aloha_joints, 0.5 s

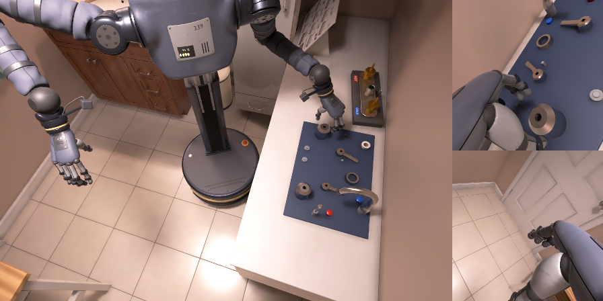R joints 22 123 -52 138 52 -23 61, 351 -410 323, 0 0 -100, 100 0 0, 96, tips 15 -12 123, 21 106 124, 4 106 125, -13 107 122, -28 104 102. L joints -38 13 35 122 24 -56 10, 269 468 97, 0 0 -100, -87 -50 0, 67, tips 15 -6 124, 23 -88 126, 6 -88 125, -10 -40 66, -21 -40 59. Torso joints 834. Base. Camera 800 0 1011, -49 3 -87, 21 97 -8
[-0.668, 0.220, 0.610, 2.121, 0.414, -0.984, 0.179, 0.70, 0.015, -0.006, 0.124, 0.023, -0.088, 0.126, 0.006, -0.088, 0.125, -0.010, -0.040, 0.066, -0.021, -0.040, 0.059, 0.390, 2.138, -0.908, 2.403, 0.899, -0.397, 1.066, 1.00, 0.015, -0.012, 0.123, 0.021, 0.106, 0.124, 0.004, 0.106, 0.125, -0.013, 0.107, 0.122, -0.028, 0.104, 0.102, 0.834, 0.000, 0.000, 0.000]

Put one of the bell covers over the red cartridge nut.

[-0.679, 0.233, 0.538, 2.030, 0.361, -0.867, 0.222, 0.70, 0.015, -0.005, 0.124, 0.023, -0.088, 0.126, 0.007, -0.088, 0.125, -0.010, -0.040, 0.066, -0.021, -0.040, 0.059, 0.390, 2.138, -0.911, 2.402, 0.898, -0.395, 1.066, 1.00, 0.015, -0.012, 0.123, 0.021, 0.106, 0.124, 0.004, 0.106, 0.125, -0.013, 0.107, 0.122, -0.028, 0.104, 0.102, 0.834, 0.000, 0.000, 0.000]
